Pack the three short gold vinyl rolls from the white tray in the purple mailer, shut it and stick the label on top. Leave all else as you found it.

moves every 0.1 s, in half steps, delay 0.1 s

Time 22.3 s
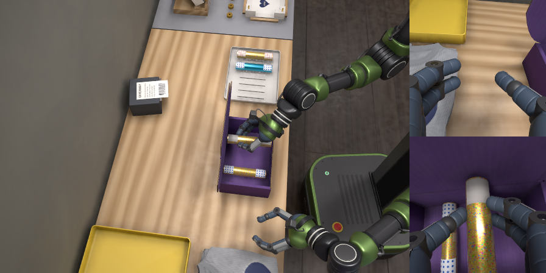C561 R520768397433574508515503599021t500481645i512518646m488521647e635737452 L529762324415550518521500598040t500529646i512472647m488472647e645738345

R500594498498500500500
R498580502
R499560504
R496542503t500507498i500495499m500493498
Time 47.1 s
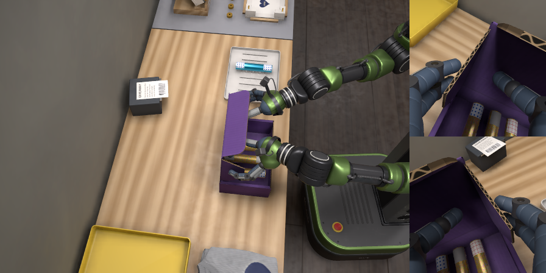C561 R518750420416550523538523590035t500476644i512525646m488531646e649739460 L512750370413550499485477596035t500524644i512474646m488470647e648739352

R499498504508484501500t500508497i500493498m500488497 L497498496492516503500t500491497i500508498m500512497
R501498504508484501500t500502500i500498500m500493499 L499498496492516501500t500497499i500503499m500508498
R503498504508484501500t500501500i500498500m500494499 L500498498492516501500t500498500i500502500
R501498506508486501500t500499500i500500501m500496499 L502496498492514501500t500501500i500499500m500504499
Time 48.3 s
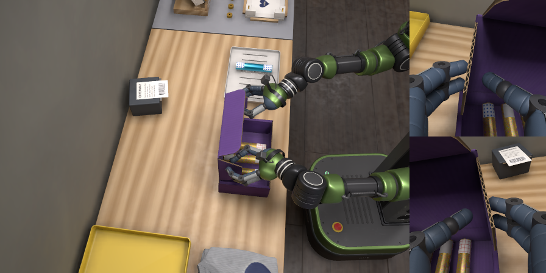C561 R518751421409541501504507600018t500485641i512519644m488521644e652739462 L511751369411541522521494598017t500514641i512481644m488480644e643738350

R520508501511470517500t500501500i500498499m500497499 L519510495495530519500t500499500i500503499m500503499
R532514499506476513500t500502499i500496499m500497499 L531514493498524514500t500498499i500504498m500504499
R544522497502482514500t500510497i500488497m500489498 L544522493502518512500t500491498i500511497m500510498
R548526497500482512500m500490498 L547528493504516512500
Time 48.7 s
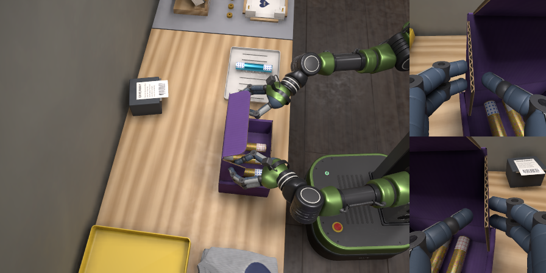C561 R521753421406533487487501599015t500487641i512519644m488519644e655739462 L515752368413532536538500592014t500512640i512481644m488482644e641738349

R548534495498482514500t500508498i500489498m500491498 L548534495506516513500t500493499i500510498m500508499
R544538495496482517500t500506499i500490498m500493499 L545540493506516515500t500495499i500509498m500507499
R540544496495482519500i500490498m500494499 L542544496508518515500t500495499i500510498m500507499
R538548496495484519500t500506498m500493498 L538550494508518515500t500494498m500508498
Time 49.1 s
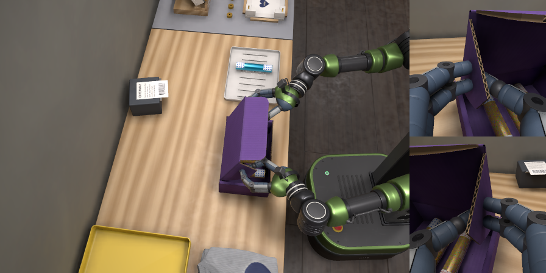C561 R529758420406524477476500597002t500494640i512514644m488512643e662739463 L522758367414523545547500588002t500506640i512486643m488488643e645738349

R532552497495484519500t500507497i500489497m500493498 L534552497510518515500t500493497i500510498
R528554496494484517500t500508497m500493498 L528554498510516515500t500492496i500511497
R524550496494484515500i500489497 L524550500510516513500t500491496m500508497
R518542495496486513500t500507497i500492498m500494498 L518542501508514511500t500493497i500508498m500506498
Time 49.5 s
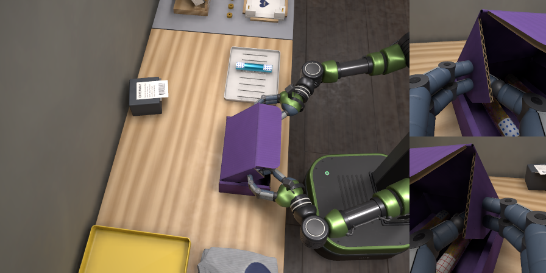C561 R535765420406512468468500595002t500493641i512513644m488512644e665738463 L528765365417512554555500584002t500507641i512487644m488489644e644738348

R512528496497490509500t500502498i500497499m500498499 L513528504t500498499i500503499m500502499
Rt500499499i500501500m500500499 L507516505t500501500i500499500m500500499
Rt500498499i500502500m500502499 Lt500502499i500498500m500498499
Rt500497500i500503500m500502500 Lt500503500i500497501m500497500
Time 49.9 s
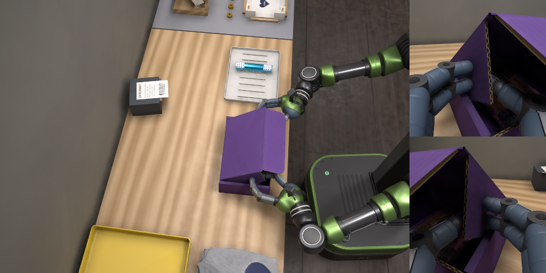C561 R536770420407506463463500593005t500492641i512514644m488514645e663738463 L530769365419506559559500581005t500508642i512486644m488487645e641738346

Ri500503500m500502500 Lt500503500i500497500
hold
Rt500499500i500501500 L500500502500500500500i500499500
Li500499500
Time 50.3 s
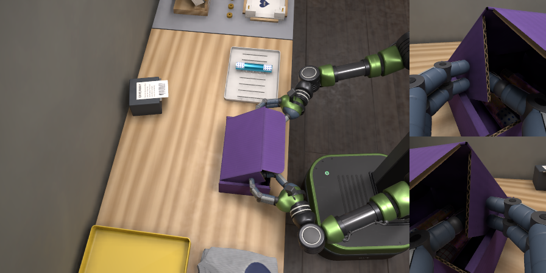C561 R537770419407506463463500593011t500490641i512518644m488517645e663739463 L530770366419507559559500581011t500511641i512482644m488484645e641738346

hold
hold
R511500506m500499499 L511500492
R526500510 L524500484i500501500
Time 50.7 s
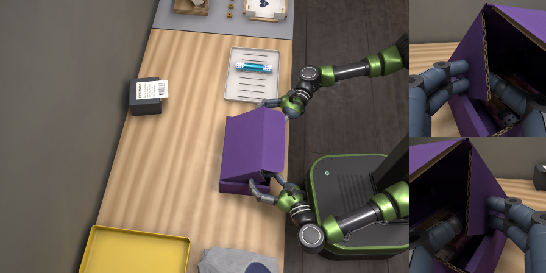C561 R536770419407507463463500593011t500489641i512518644m488517645e663739463 L530770366419507559559500581012t500511642i512481644m488483645e641738346

R556498508m500498499 L552498480m500501499
R580496506t500497501i500499500m500499500 L575496477t500502500i500502500
R590492521t500494502i500500501m500502501 L581492460t500505502i500500501m500498501
R579488543502500500500t500492503i500502501m500504502 L564490440500500500500t500507503m500497502
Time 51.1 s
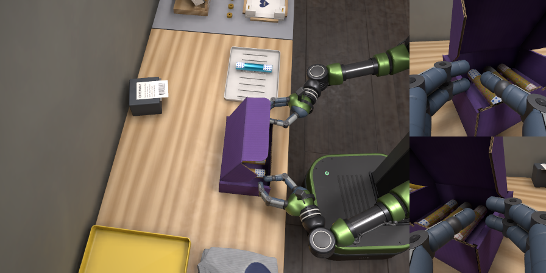C561 R546770421407507463463500593012t500488642i512518645m488516644e670737463 L538770362419507559559500581012t500512642i512482644m488484644e646739348

R546476564510502500500t500493503i500503502m500504502 L519486426501498492500t500507503i500498502m500497502
R513464573520504499500t500494502i500503501m500504502 L477486425501498482500t500505502i500497501m500497501
R485454561532506499500t500496501 L445484442502496471500i500499501m500499501
R472446545540506498500t500496501i500502501m500503501 L432484462503496465500i500499500
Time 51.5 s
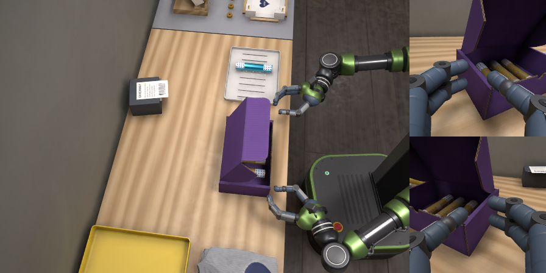C561 R553765431407510464464493593024t500479645i512521646m488520646e681735460 L541768350420511558558496581023t500520645i512480646m488481646e648739347

R468440527544508499500i500502500m500502500 L426484481502494461500t500497499i500503499m500503499
R469434521544508499500t500498500i500502500m500502500 L424486491502492461500t500498500i500503500m500503500
R469428511545506501500 L419492502502492461500t500497499m500503499
R472420500544504499500t500498500i500502500m500502500 L415498511502492461500t500493497i500506498m500506498
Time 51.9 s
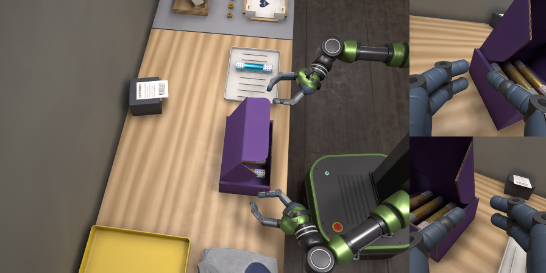C561 R548756436406519472467470590029t500476645i512523646m488523647e680735459 L528766346422529556553482583019t500518645i512482646m488483646e638737342

R474412490546502499500 L406504522502494459500t500499500i500501500m500500501
R477406481546500499500t500498500i500502500m500502500 L400508531502494459500t500498500i500503500m500502500
R478400477547498501500 L396510536502492459500t500502502i500500501m500500501
R480400473545498501500t500498500i500502500m500502500 L397512540502492459500t500499502i500503501m500504501
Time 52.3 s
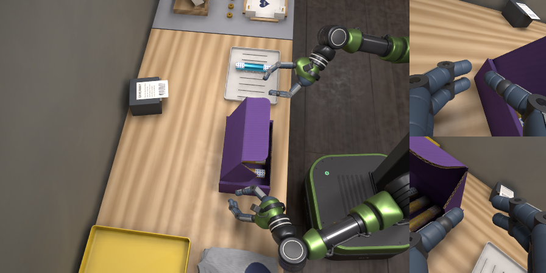C561 R543741434406526479468447578033t500474645i512525647m488525647e675736462 L512768350429546554544469584014t500515644i512485646m488485646e624733338

R478408463544496499500m500501500 L407514538502492459500t500498502i500504501
R478422451544494497500i500502500m500502500 L419512540502492459500t500496500m500505500
R479444430544490495500t500499500i500501500m500501500 L441512539502492461500t500498499i500502499m500503499
R481464412541486492500t500498500i500501500m500502500 L461512538502494461500t500493497i500505498m500506498
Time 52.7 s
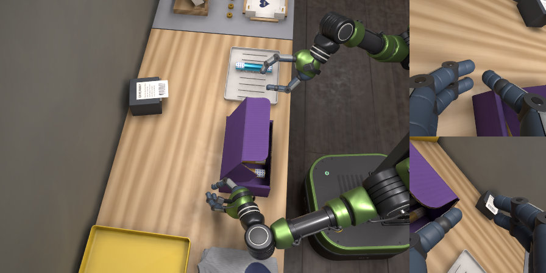C561 R539726428406531484465428560036t500473645i512527647m488526647e661739463 L496771357440561552531458585008t500513645i512488647m488489647e606724336

R480480396541484490500i500501500m500501500 L481512537503494463500t500497500i500504500m500504500
R481490386539482488500m500501500 L491510536501494464500t500497501m500504501
R480496380539480488500i500501500 L497512537501494465500t500498502i500503501m500503501
R479500376539480488500 L497510535501494467500t500497501i500504500m500503500
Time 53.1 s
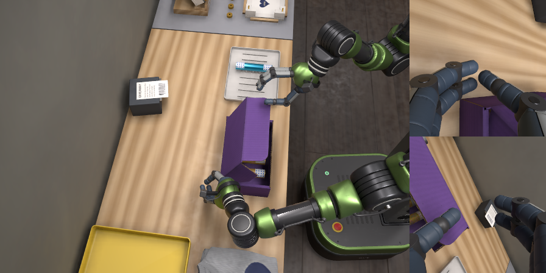C561 R535723410410541484456418538039t500471645i512527647m488528647e642738457 L492773363453573550518452586000t500509645i512492647m488493647e597717338

R481502373534482487500 L501512534502496473500t500498499i500502499m500503499
R482506369530484487500 L504510530501496482500t500492496i500507497m500507497
R485508377523488489500 L510508525500498490500t500486493i500511495m500512495
R487508387519490489500 L511504521t500483491i500514494m500514493
